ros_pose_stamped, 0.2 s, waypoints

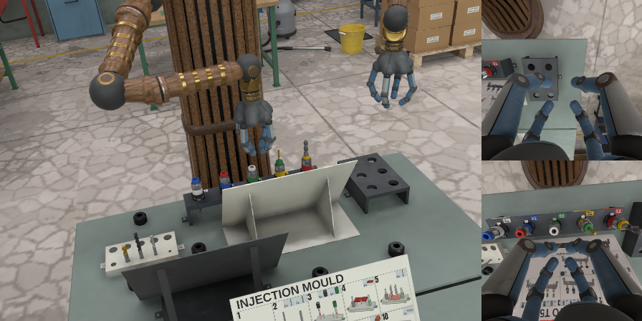R 442 18 1072, 0 1 -100, 76 65 1, 28, tips 0 -24 179, 24 0 179, 0 24 179, -24 0 179. L 397 519 1128, 1 0 -100, -71 71 0, 58, tips 0 39 179, 39 0 179, 0 -38 179, -39 0 178. Base. Camera 1788 -272 1884, -84 14 -53, 23 97 -10
right_pose: {position: {x: 0.4421, y: 0.0180, z: 1.0716}, orientation: {x: -0.417, y: -0.909, z: -0.006, w: 0.002}}
right_gripper: {position: 0.0281}
right_thumb: {thumb_x: 0.0000, thumb_y: -0.0241, thumb_z: 0.1787}
right_index: {index_x: 0.0239, index_y: 0.0000, index_z: 0.1788}
right_middle: {middle_x: -0.0001, middle_y: 0.0236, middle_z: 0.1786}
right_ring: {ring_x: -0.0236, ring_y: 0.0002, ring_z: 0.1786}
left_pose: {position: {x: 0.3972, y: 0.5194, z: 1.1284}, orientation: {x: -0.383, y: 0.924, z: 0.000, w: 0.003}}
left_gripper: {position: 0.0576}
left_thumb: {thumb_x: 0.0000, thumb_y: 0.0388, thumb_z: 0.1789}
left_index: {index_x: 0.0385, index_y: 0.0000, index_z: 0.1785}
left_middle: {middle_x: -0.0001, middle_y: -0.0385, middle_z: 0.1786}
left_ring: {ring_x: -0.0385, ring_y: 0.0003, ring_z: 0.1784}
base: {forward: 0.0000, left: 0.0000, turn_left: 0.000}

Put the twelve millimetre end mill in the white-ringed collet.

right_pose: {position: {x: 0.4592, y: -0.0313, z: 1.0621}, orientation: {x: -0.413, y: -0.911, z: -0.001, w: 0.004}}
right_gripper: {position: 0.0291}
right_thumb: {thumb_x: 0.0000, thumb_y: -0.0247, thumb_z: 0.1788}
right_index: {index_x: 0.0249, index_y: 0.0000, index_z: 0.1789}
right_middle: {middle_x: -0.0001, middle_y: 0.0245, middle_z: 0.1787}
right_ring: {ring_x: -0.0248, ring_y: 0.0002, ring_z: 0.1787}
left_pose: {position: {x: 0.3972, y: 0.5198, z: 1.1285}, orientation: {x: -0.383, y: 0.924, z: 0.001, w: 0.003}}
left_gripper: {position: 0.0573}
left_thumb: {thumb_x: 0.0000, thumb_y: 0.0386, thumb_z: 0.1783}
left_index: {index_x: 0.0384, index_y: 0.0000, index_z: 0.1783}
left_middle: {middle_x: -0.0001, middle_y: -0.0383, middle_z: 0.1783}
left_ring: {ring_x: -0.0379, ring_y: 0.0003, ring_z: 0.1780}
